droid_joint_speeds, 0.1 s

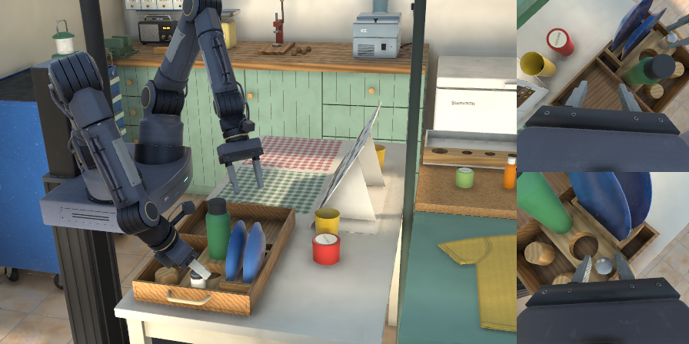R joints 50 31 1 112 40 36 -136, 385 -368 86, 38 46 -80, 77 -64 -1, 44. L joints -40 41 -3 110 -29 14 12, 428 -102 183, 31 -37 -88, -77 -64 0, 58. Torso joints 590. Base. Camera 894 -1523 844, -27 88 -38, 96 28 -4

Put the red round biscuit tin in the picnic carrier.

[-0.10, -0.23, -0.05, 0.02, -0.12, 0.15, 0.23, 0.60, 0.00, 0.00, 0.00, 0.00, 0.00, 0.00, 0.00, 0.47, 0.000, 0.000, 0.000, 0.00]
